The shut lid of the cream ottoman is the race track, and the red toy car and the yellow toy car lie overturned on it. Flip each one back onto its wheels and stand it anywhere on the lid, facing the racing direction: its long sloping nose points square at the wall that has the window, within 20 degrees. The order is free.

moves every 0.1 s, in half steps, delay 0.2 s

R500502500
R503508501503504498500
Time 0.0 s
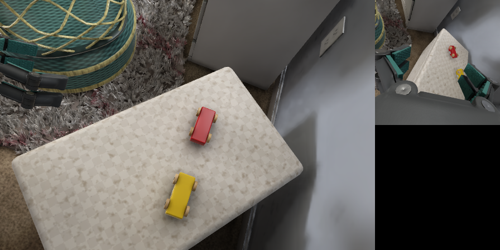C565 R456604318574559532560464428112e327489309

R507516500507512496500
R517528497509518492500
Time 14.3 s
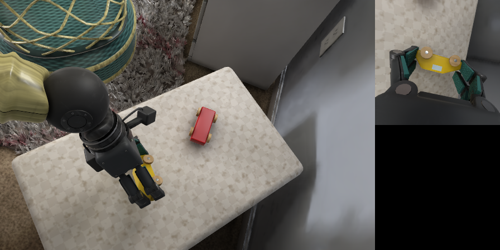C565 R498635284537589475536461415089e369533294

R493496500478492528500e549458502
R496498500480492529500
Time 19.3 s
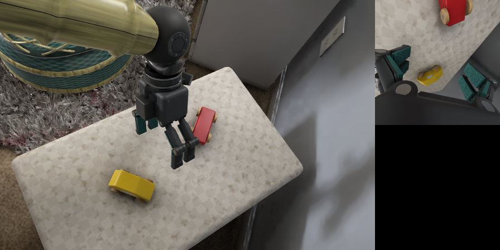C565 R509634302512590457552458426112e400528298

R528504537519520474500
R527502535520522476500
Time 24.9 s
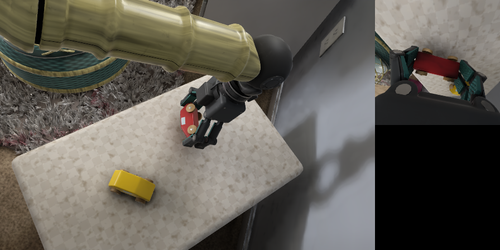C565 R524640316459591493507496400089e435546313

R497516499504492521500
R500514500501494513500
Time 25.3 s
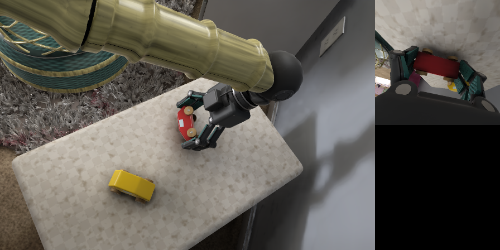C565 R523643316445584493513500401089e444549319

hold
hold
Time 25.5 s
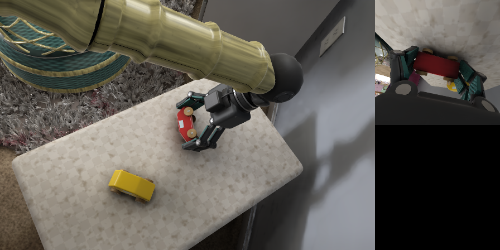C565 R523644316444583492514500401089e445550320

R500508500
R500510500500502500523
hold
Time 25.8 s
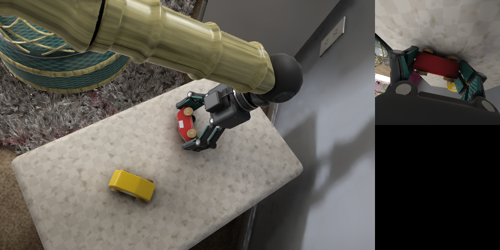C565 R523644316444583492514500401089e445550320

hold
hold
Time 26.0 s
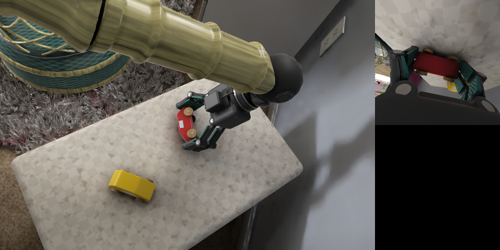C565 R523645316444583493513500401098e445551320

R500500500499500498500
R500502500502500492500
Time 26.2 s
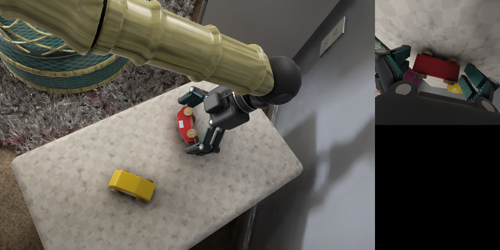C565 R523645316444583493513500401112e445551320

R499500498503500482500
R497500499503498475500
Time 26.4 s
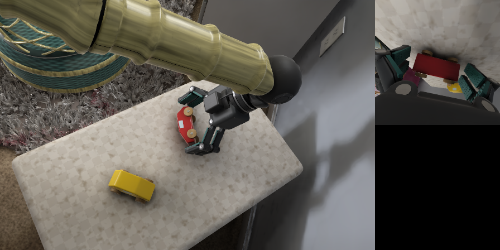C565 R523645316445583493513500401112e443550319

R497500499504498469500
R497500499506500465500
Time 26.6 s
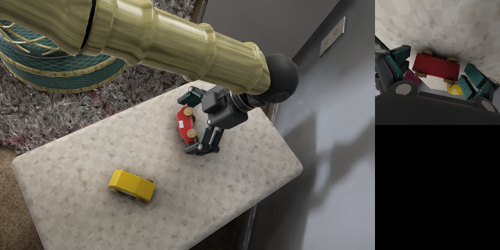C565 R523645316452588493513500401112e438549315

R494498499505500464500e415492455
R496498498505500464500
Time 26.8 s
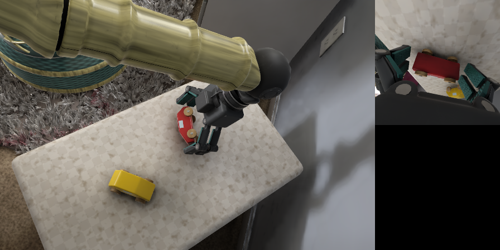C565 R522645316463593494514500401112e430548310

R497500499506500465500
R497502499506500465500
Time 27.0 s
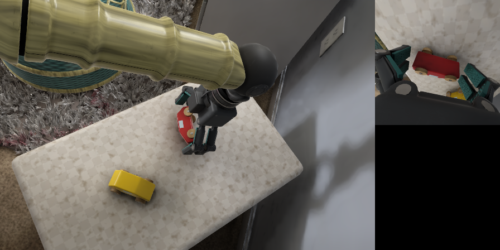C565 R522644316476597496514499401112e421549306

R497502499505500464500
R494502499505500464500
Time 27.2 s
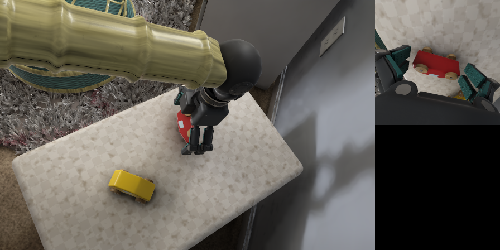C565 R522644316489599498514500401112e413550303

R494500499505500464500
R497502499506500465500
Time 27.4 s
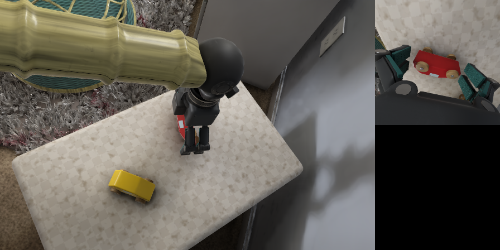C565 R521644316503600500514499401112e404551301

R497504499506500465500
R496502498505500464500
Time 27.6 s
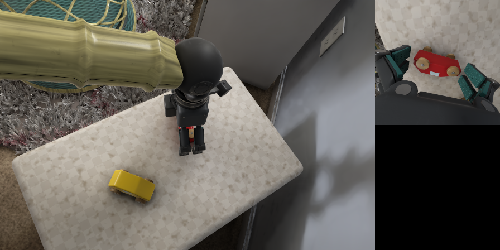C565 R521644316519598502514499401112e396554299

R494502499505500464500e417532496
R494504499505500464500
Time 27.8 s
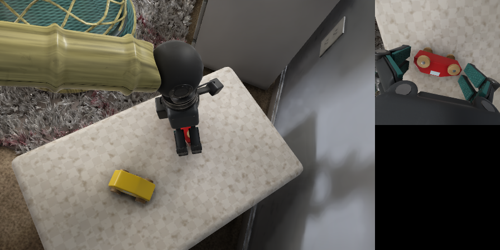C565 R520644316532595504514499401112e388557298

R497506499505500464500
R496504498505500464500
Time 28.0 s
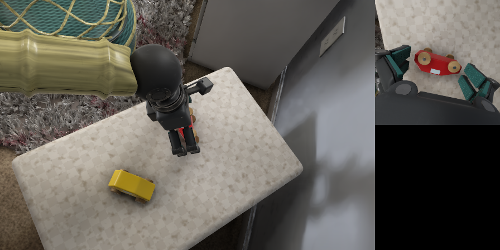C565 R520644316542591505514500401112e379562299

R494504499506498465500
R494504499506498468500
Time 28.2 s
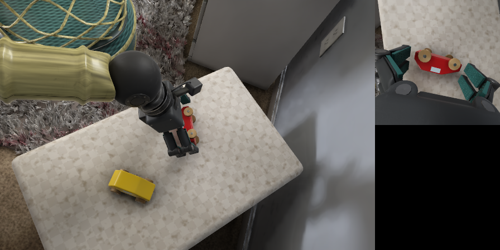C565 R520644316554584507514499401112e372566299

R497504499504500469500
R497502499504502476500e458528512
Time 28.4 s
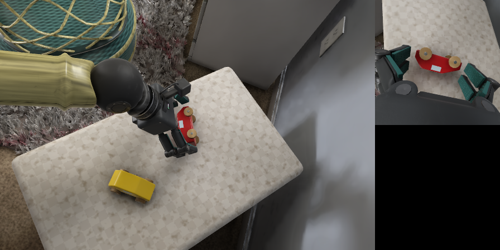C565 R519644315564577509514500401112e366570301

R497504499502500485500
R499504498501500490500
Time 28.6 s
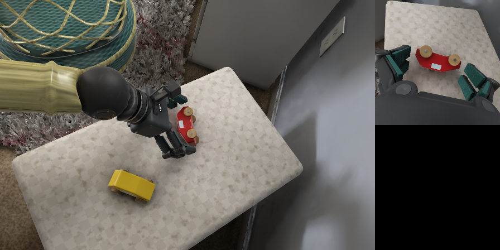C565 R519644316571569510514500401112e361574302

hold
R501504502500500500500
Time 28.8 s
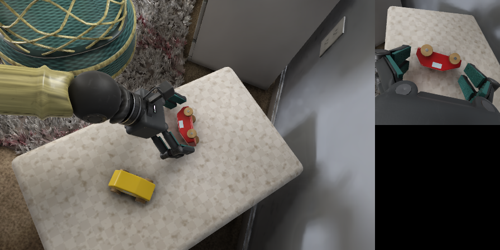C565 R519644315575566510514500401112e360576303

hold
hold
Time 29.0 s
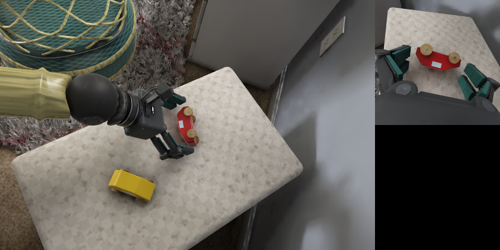C565 R519644315575565510514500401112e360576303

R504502502
R507502503500502500466
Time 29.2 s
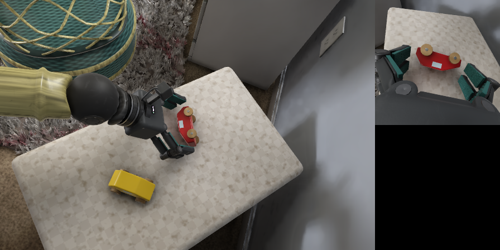C565 R519644315575565510514500401112e360576303

R506502501
R503502501
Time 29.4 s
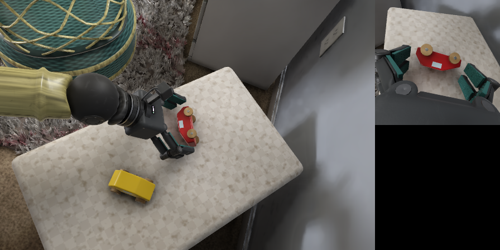C565 R519644316575565510513500401110e360576303

hold
R500502500498500501490
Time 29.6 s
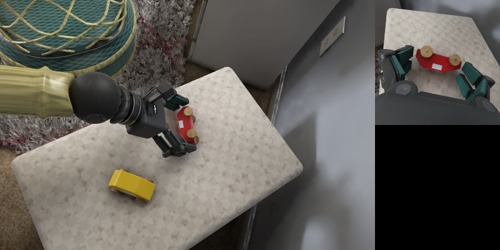C565 R520644316575565510513500401089e361576303

R500498500494496506490
R500492500491492513490
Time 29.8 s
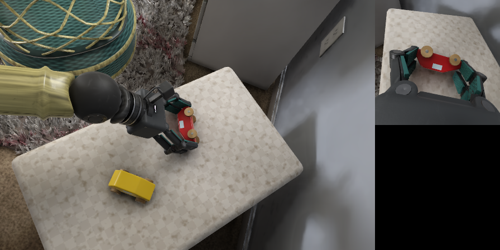C565 R520644316575565510513499401089e361576303

R500488500484488520500
R499484498479486523500
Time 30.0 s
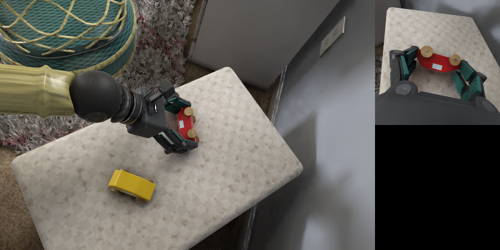C565 R520644316573568510515497401089e363573302

R499484498476486525500
R497486499476486525500e541440483
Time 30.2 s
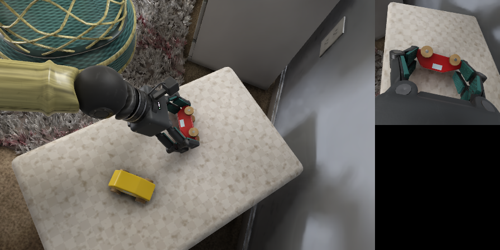C565 R519642316567574508521492402089e366567300

R497486499476486525500e541442486
R497486499474488526500e545442488
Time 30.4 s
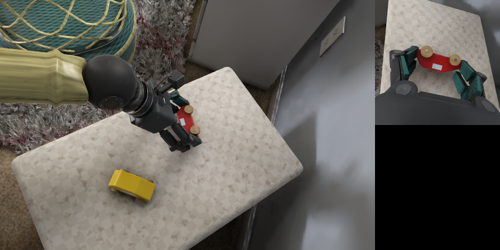C565 R519640315560580504527485405089e371562298

R496488498474488526500e549440491
R498488497474488526500
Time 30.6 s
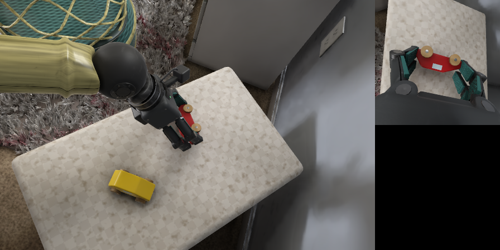C565 R519638315552585500533479408089e376557297

R497490495474490526500
R496490498473492524500
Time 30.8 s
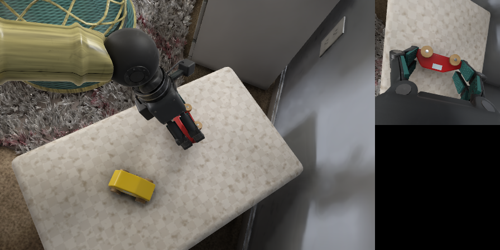C565 R518637315542590491542472413089e381551297

R495492496473492524500
R493494497474490526500
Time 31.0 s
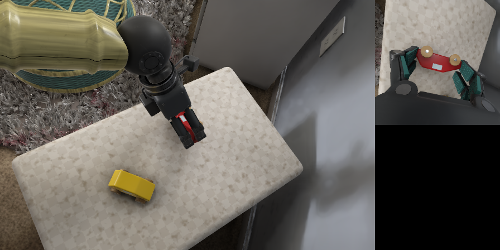C565 R518636314536592485546469417089e387546297

R495496496475490528500
R495498496475492528500e560456509
